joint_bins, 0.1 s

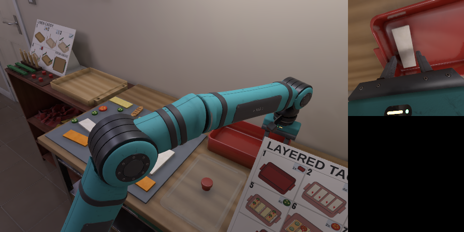R joints 5 22 74 0 85 -26, 873 -63 63, 0 0 -100, -37 93 0, 52. Camera 208 -360 620, 48 67 -57, 82 -56 3

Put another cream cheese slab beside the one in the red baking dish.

126 122 134 128 129 130 121
